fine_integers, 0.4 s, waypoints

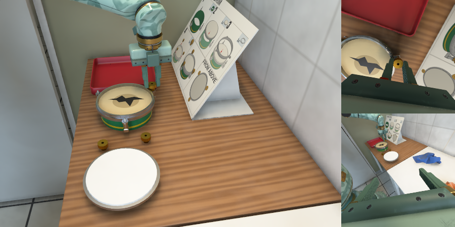R 361 -187 276, 35 81 -47, 94 -34 11, 110. L 502 550 78, 0 2 -100, 96 26 1, 24. Base. Camera 570 -143 504, -1 79 -62, 100 2 0
36091,-18671,27594,-18573,-14010,-12112,11000,50249,55004,7799,-19006,-24922,-264,2429,0,0,0

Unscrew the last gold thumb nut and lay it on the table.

36040,-18668,27632,-18570,-14011,-12117,11000,50206,54985,7745,-6858,-30742,-293,1535,-24,-13,2
